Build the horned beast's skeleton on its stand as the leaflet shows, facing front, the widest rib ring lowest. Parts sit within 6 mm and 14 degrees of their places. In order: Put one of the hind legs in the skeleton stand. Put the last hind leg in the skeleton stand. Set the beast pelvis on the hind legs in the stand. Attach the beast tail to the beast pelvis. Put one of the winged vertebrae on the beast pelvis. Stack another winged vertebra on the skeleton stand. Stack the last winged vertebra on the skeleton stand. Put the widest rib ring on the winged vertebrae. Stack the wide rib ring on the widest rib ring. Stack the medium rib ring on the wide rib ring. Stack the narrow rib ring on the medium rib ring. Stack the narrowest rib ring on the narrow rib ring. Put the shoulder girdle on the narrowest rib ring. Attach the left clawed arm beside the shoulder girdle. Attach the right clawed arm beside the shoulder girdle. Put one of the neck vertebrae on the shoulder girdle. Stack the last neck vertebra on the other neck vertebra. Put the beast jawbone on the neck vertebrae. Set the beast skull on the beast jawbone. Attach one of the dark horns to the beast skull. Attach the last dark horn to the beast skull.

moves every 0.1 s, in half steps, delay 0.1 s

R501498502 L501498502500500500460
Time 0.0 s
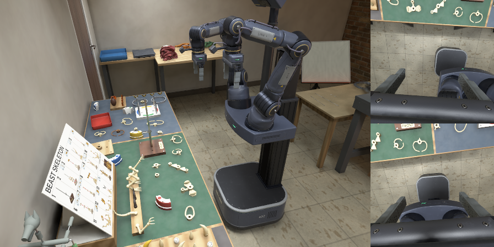C531 R512623580500600500480500598110e559568643 L544603502500600500480500598110e616570519

L482512496498500504460
L452536486497500510460
L426554476497500515500
L411564470496498518460
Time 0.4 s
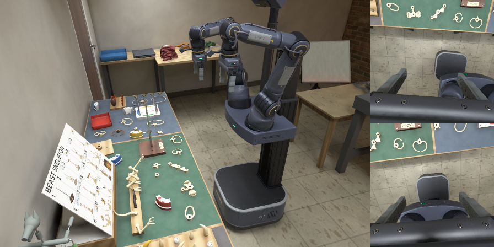C531 R512623580500600500480500598110e559568642 L537609500495600499480500598098e614570518

L410566471496498518460
L408566472496500521460
L407566470496500521466
L409566469495498519500
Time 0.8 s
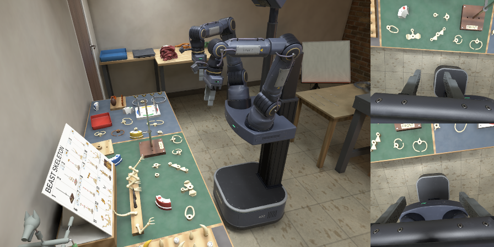C531 R512623580500600500480500598110e559568643 L516624493482598496479500598040e604570513

L406566469495498519500
L406566469496498521500
L406566469496498521500
L406564469495498519500
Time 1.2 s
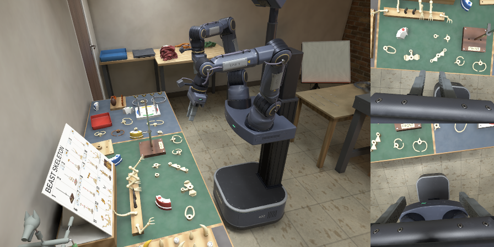C531 R512623580500600500480500598110e559568643 L495639486469595493478500598028e592574507

L404566470495500519500
R502500503 L407564470494500522500
L406564469494498522500
L406564469495498519500
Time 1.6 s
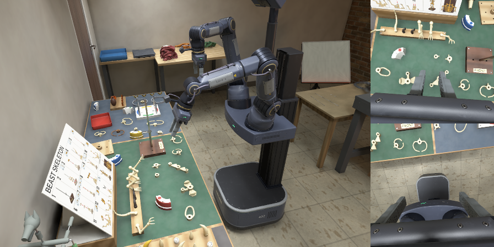C531 R512623580500600500480500598110e559568643 L474653479456589490477500597028e577580500

L404564470495498519500
L406562469496498521500e429564473
L409562469495500519500
L411564470495500519500
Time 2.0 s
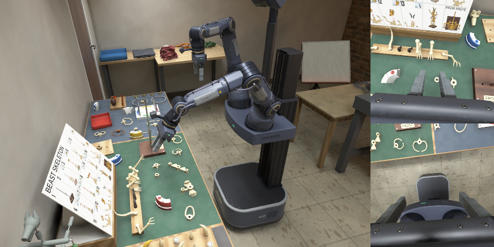C531 R512623580500600500480500598110e559568643 L453668472444582487476500597028e561592495

L423556476497498515500
L443546481497498510500
L466528491498500507500
L488508497
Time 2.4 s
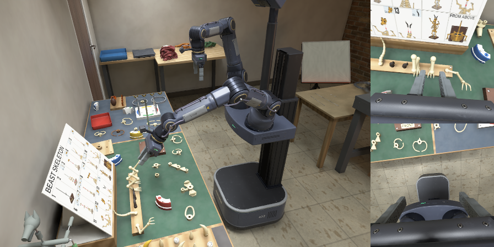C531 R512623580500600500480500598110e559568643 L438681467437576485476500597028e548607492

hold
hold
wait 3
L502496503
hold
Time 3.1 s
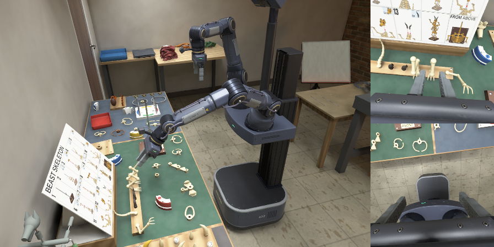C531 R512623580500600500480500598110e559568643 L437681467436576485476500597028e547609492

L502496503
hold
hold
L486514498
L471532495499502498500
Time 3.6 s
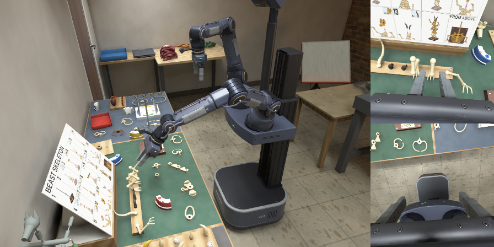C531 R512623580500600500480500598110e559568643 L437681467436576485476500597028e547609492

L466540496
L472534496
L482522499
L492508499498500501473
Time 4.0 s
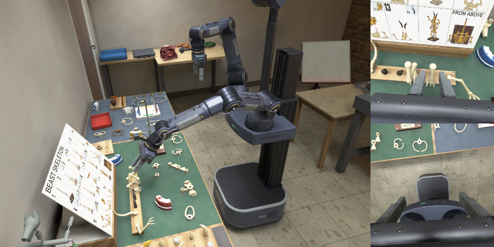C531 R512623580500600500480500598110e559568643 L431689466437576485477500597028e540619493

hold
L501498502500500500500
hold
hold
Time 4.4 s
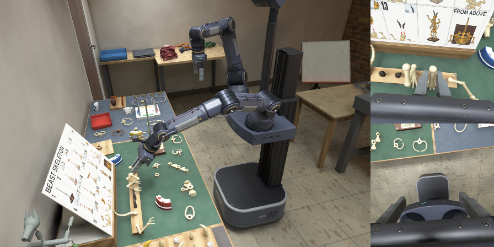C531 R512623580500600500480500598110e559568643 L429690465437576485477500597012e539621493

hold
L501494502
L501480502
L504460505
L509432511
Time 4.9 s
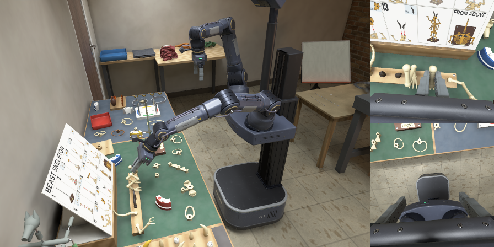C531 R512623580500600500480500598110e559568643 L429688465437576485477500597011e539621493

L515410523
L530410550
L543426576
L547446598
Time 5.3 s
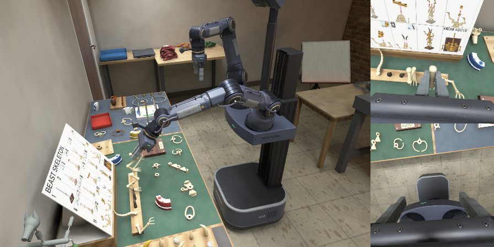C531 R512623580500600500480500598110e559568643 L433672471437576485477500597011e545608496

L544466610500500500500e534428544
L534492617
L527512621
L520532615
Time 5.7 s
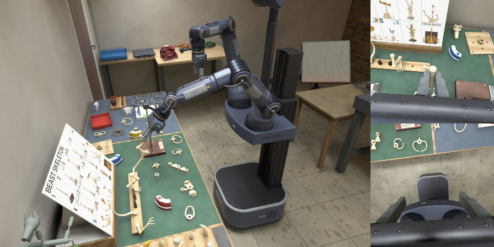C531 R513623580500600500480500598110e559568643 L442665494437576485477500597011e552591506

L513544613
L509556607
L507562601
L504558575501500502500
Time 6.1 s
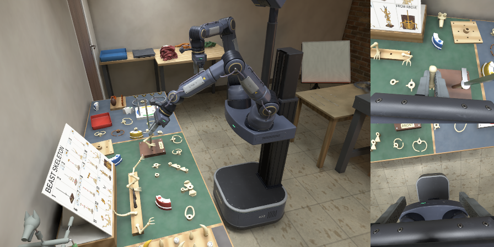C531 R512623580500600500480500598110e559568643 L445674518437576485477501597011e548587523

L502548546
L503528520
L503508508
hold
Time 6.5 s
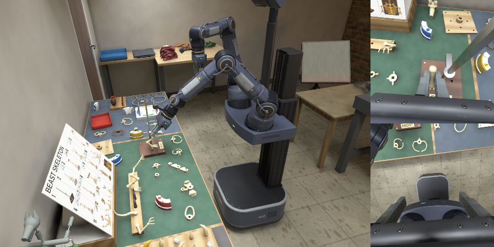C531 R512623580500600500480500598110e559568643 L445684530436576485477500597011e542589536

hold
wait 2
L502498499
L502500499
hold
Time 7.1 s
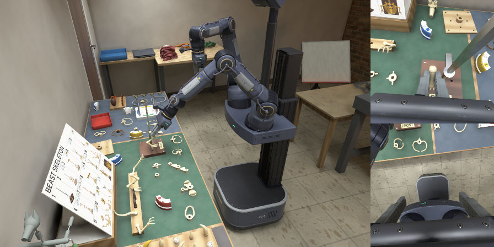C531 R512623580500600500480500598110e559568643 L445685530436576485477500597011e542589536

hold
hold
L502502499499500498500
L500506497
L500512497
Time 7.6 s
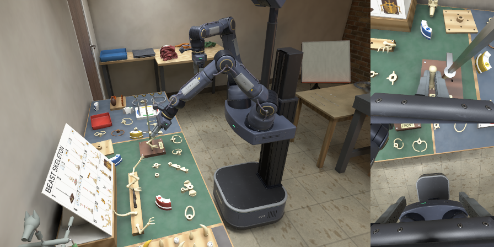C531 R512623580500600500480500598110e559568643 L445685529437576485477500597011e542589536

L500514500
L501516502500500500500
L503516500
L503510500
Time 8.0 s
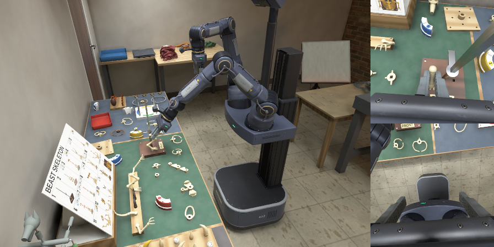C531 R512623580500600500480500598110e559568643 L445689529437576485477500597011e540591537

L503504500
hold
hold
L501500502499500498510
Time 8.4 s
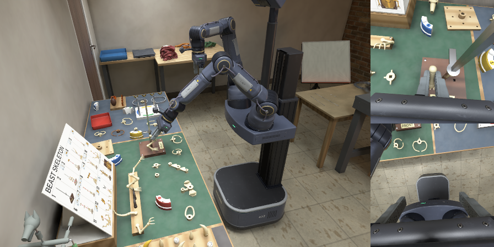C531 R512623580500600500480500598110e559568643 L445690529437576485477500597011e540592539

L501500502500500497509
hold
L502502499500500500500
L503500500
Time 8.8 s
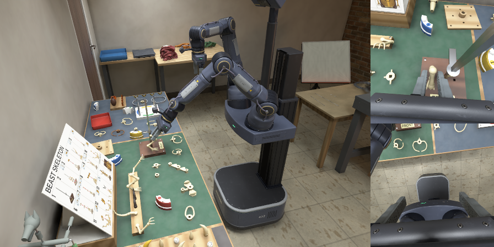C531 R512623580500600500480500598110e559568643 L445690529438577485477501597020e540592537

R503498500
L503494500
L510486503
L519478498
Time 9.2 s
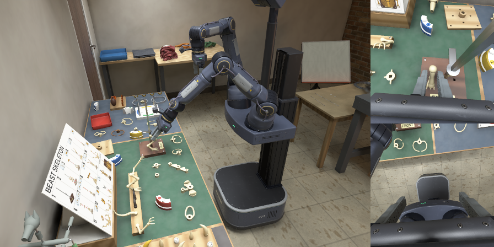C531 R512623580500600500480500598110e559568643 L445690529437577485477501597020e540592538

L521470471
L518468441500500500508
L509472410
L500480394501500502500
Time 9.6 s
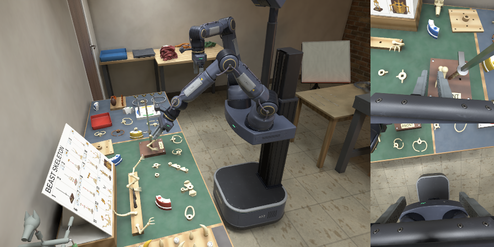C531 R512623580500600500480500598110e559568643 L449684521437576484477501597020e544588532

L494484386
L493486389
L492486388
L492488388
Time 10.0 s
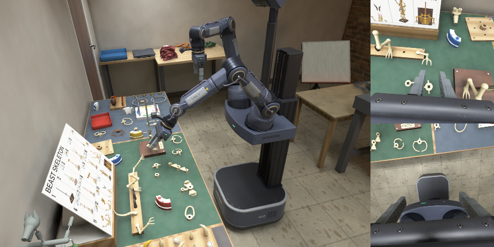C531 R512623580500600500480500598110e559568643 L447680495437576485477500597028e549591510

L492488388
L493488385
L492490390e510560434
L487492394
